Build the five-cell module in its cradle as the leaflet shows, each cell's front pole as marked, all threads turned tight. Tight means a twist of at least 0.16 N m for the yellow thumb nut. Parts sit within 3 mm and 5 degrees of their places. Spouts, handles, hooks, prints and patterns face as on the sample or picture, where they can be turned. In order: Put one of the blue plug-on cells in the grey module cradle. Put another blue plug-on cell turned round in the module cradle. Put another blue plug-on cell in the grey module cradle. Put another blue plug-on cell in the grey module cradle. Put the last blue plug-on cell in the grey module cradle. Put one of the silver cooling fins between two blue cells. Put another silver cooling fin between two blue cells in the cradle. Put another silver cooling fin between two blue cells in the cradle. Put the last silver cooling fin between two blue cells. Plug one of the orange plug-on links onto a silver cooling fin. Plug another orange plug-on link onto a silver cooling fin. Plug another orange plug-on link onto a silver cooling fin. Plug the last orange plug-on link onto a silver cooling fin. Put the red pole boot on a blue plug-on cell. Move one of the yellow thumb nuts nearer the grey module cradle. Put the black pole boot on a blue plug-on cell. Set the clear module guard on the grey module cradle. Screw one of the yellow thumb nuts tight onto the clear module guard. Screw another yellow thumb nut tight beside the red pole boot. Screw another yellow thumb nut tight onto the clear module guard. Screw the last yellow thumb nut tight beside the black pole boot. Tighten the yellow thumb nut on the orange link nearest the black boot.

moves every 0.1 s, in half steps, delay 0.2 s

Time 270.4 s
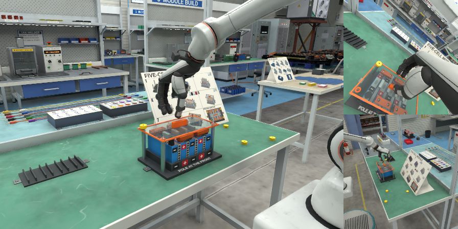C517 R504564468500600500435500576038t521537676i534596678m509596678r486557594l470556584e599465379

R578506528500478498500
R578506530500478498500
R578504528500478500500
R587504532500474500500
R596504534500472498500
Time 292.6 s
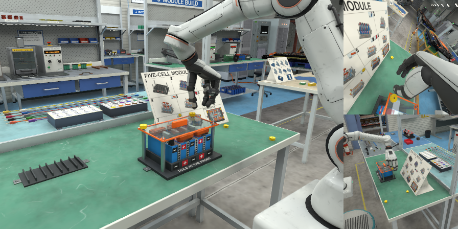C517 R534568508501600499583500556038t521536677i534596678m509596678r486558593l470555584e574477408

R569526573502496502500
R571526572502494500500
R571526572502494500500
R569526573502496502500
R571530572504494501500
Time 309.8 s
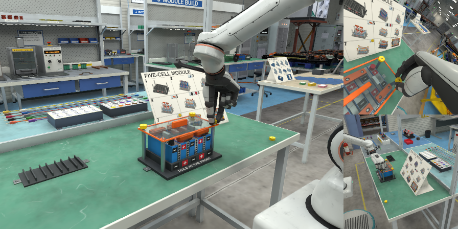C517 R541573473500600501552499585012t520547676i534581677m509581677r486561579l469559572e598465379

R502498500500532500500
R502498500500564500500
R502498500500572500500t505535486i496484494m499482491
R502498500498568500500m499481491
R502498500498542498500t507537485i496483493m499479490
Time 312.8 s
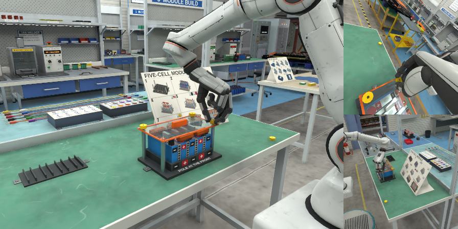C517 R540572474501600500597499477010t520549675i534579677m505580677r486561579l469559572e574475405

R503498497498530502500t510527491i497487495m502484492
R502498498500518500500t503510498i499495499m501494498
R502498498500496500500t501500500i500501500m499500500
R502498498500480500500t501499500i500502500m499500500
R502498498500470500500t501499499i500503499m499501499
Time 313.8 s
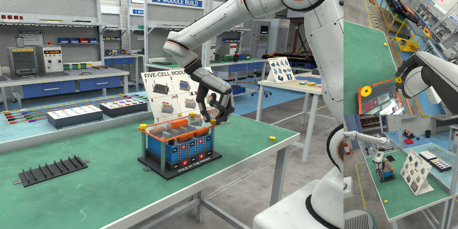C517 R541572473500600499600500493022t520543675i534586677m505587678r486560580l469559573e576474402

R502498500i499501501l502497505
R502494500i500499500m501501500r500500503l501499506
R504478499
R509462502500498500500r500500503
R529450512500494500500r500500503
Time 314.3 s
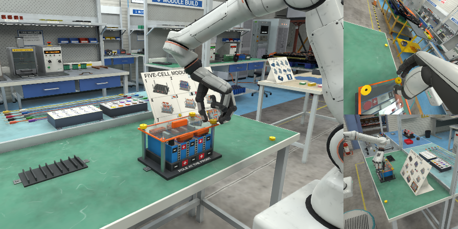C517 R541571473501600500600499494038t521537676i533596678m509596678r486558589l470555582e576473401

R552452523500490500500r500500503l500500501
R575480533500488500500r500500503
R586516538500484500500r500499502
R591534542500484500500
R591536542502484500500
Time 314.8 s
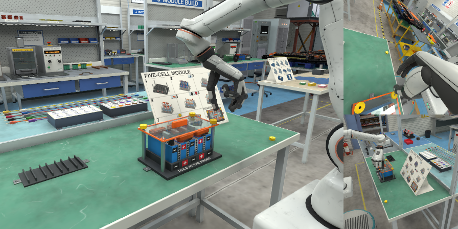C517 R553563480500600500600500503038t521537676i534596678m509596678r486558593l470555585e583470398

R591536542502484500500
R589536540502484498500
R591538540502484498500
R591538540502484500500
R591536542504482499500
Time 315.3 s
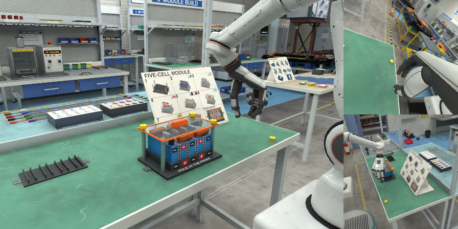C517 R577573492500600499598501519038t521537676i534596678m509596678r486557594l470555585e591468397

R591536542503482497500
R591538542503484497500
R587538540502484500500
R577540534502486500500
R566544529503488497500
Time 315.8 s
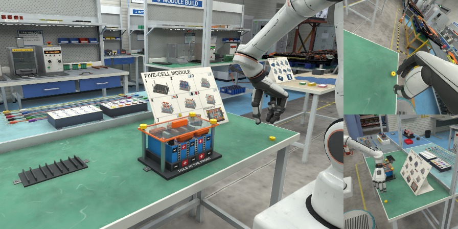C517 R601584504499600499594501535038t521537676i534596678m509596678r486557594l470555585e596469400

R541542518
R513532505504498499500
R502518500
hold
R500500498
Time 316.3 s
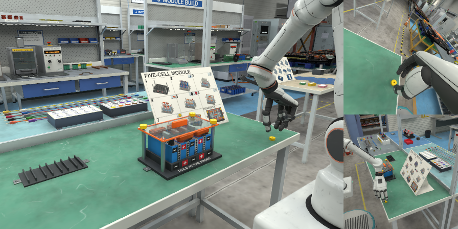C517 R613594509499600500591501542038t521537676i534596678m509596678r486557594l470555585e599471406

hold
hold
hold
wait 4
R500518498
R500536498498502498500
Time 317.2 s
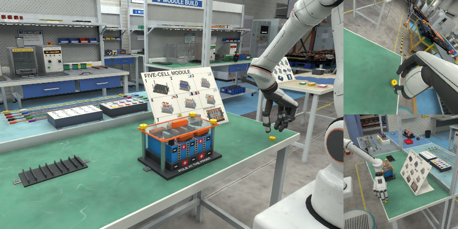C517 R613594509500600500591500542038t521537676i534596678m509596678r486557594l470555585e598471406

R502540498
R502534500t500502500i500498500m500498500
R502526498t500505500i500496500m500496500
R500516498i500496500m500496500
R500506498t500504500i500495500m500496500
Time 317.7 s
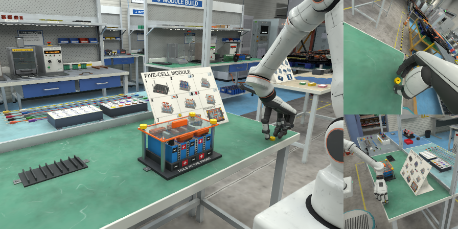C517 R613604509500600499591500541034t521539676i534594678m509595678r486557594l470555585e597473412

Rt501504500i500495500m500496500
Rt501504500i500495500m500496500
Rt501505500i500495500m500496500
Rt500505500i500495500m500496500
Rt500505500i500495500m500496500
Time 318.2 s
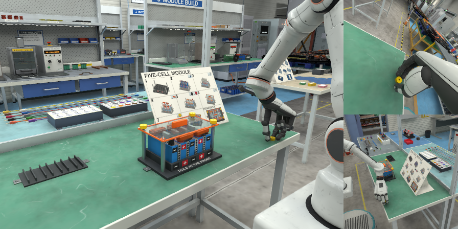C517 R613604509500600499591500541023t521543677i534587678m509588678r486557594l470555585e597473413

Rt500506500i500495500m500495500
Rt500507499i500495500m500495500
Rt500502499i500500499m500499500
Rt501510497i499497498m500498498r500500499l501501499
R502500498t502518495i498494498m500495497r500500496l501501496
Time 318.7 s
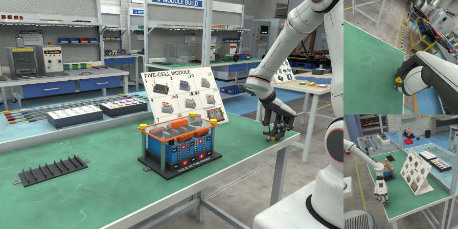C517 R613604509500600499591501541016t521545678i534582679m509583678r486557594l470555585e597473413

R499482496500500500500t502523493i498490497m500491496
R494462493500498500500r500500496l501501496
R476446476500492500500i498489496m499490496r500500496l501501496
R456444458500484500500t503519494i498489496r500500496
R438454442500478500500r500501496l500500497
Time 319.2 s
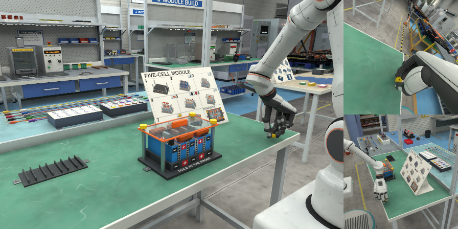C517 R612599508500600499591501542013t520548676i534582678m509584678r486557589l470557580e598472410

R430468433500474500500r500501496l500500497
R425476430498472500500
R425476428498472502500r499501496l500501497
R425476428498472502500
R425476430497474503500
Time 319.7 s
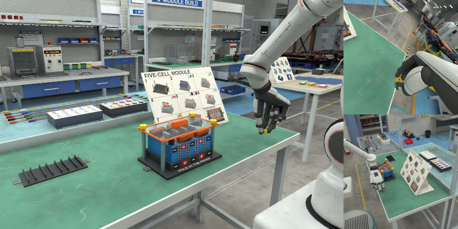C517 R594589491501600500579499561013t520548676i534582678m508584678r487557583l470557575e599466389

R424478433497474503500r500502498l500501498
R422478435497472503500
R421476437497472503500
R417476440497472503500t504519494r499502499l500501500
R414476445497472503500
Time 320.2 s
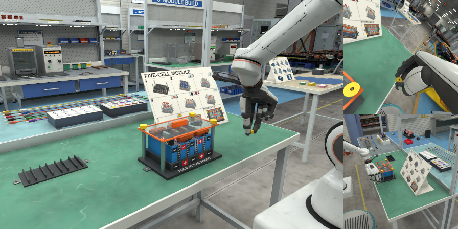C517 R571581471501600500559499581013t520548676i534582678m508584678r486560580l469559572e608465369

R412476445496472501500
R411476450497472503500
R408476453497470503500
R409476457497472503500
R405476459497472503500
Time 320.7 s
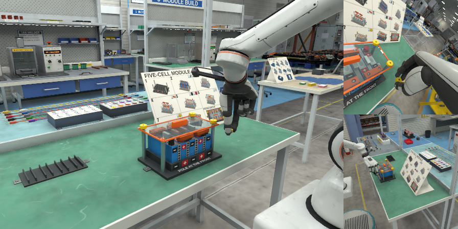C517 R550576458501600500538499592013t521548676i534582678m508583677r485561579l469560572e613466366

R404478462497472503500
R404476466497472503500
R403476468498472502500
R403476468498472502500
R403476468497472503500
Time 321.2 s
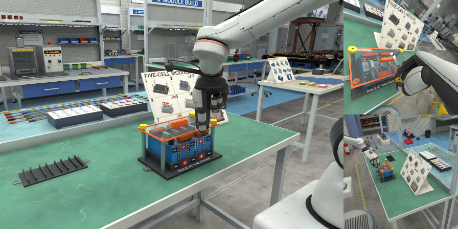C517 R524569447501600500513500599013t521548676i534582678m508583677r485561579l469560572e611465371

R405476470497474503500
R412484472499476504500
R423496474499478504500
R451512484498484502500
R480522494
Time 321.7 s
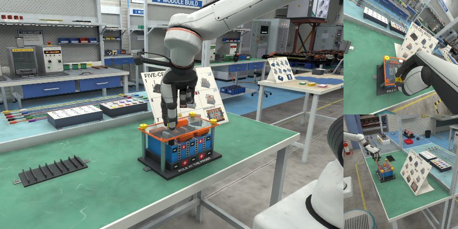C517 R499564438501600500489500599013t521548676i534582678m508583677r485561579l469560572e601465375

R498516498
hold
R502498502
R500498502500500502500
hold
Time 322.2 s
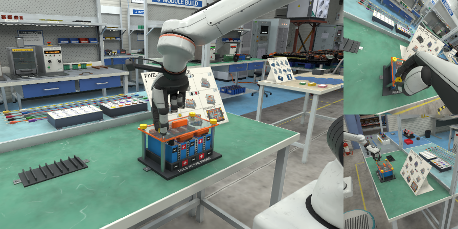C517 R494568436501600499484501599013t521548676i534582678m508583677r485561579l469560572e596465377

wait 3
R504498501
hold
R504498501
hold
hold
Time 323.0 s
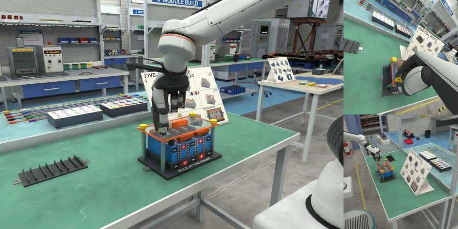C517 R494568436500600499484501599013t521548676i534582678m508583677r485561579l469560572e597465377

hold
R504508499t502519494i497488496m500491496
R504516499
R504516499
R504510499
R502506500
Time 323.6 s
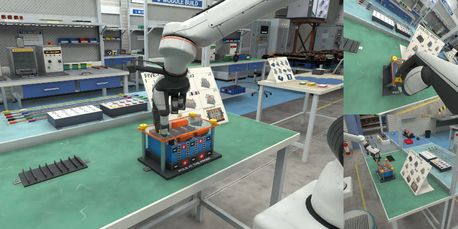C517 R495569436500600499484501599013t521548676i534582678m509583677r485561579l469560572e596465377

R502506500
hold
hold
R502502502500506500500t504524492i497487495m500489495
R502504502500516500500t505536486i496481492m499483492r500500501l501499501
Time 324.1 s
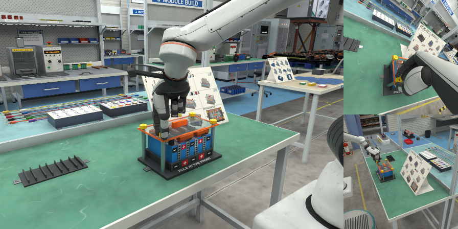C517 R495571436500600499484501599013t520548677i534581678m509583677r485561579l469560572e596465377

R502504502500538500500t506540483i496479491m499482491l501499500
R502504502500560500500m499482491r500501500
R502504502500568498500t507540483r500501499
R502504502500566498500t505531489i496485494m499486494
R500500500502542498500t502511497i498495498m499495498r500499500
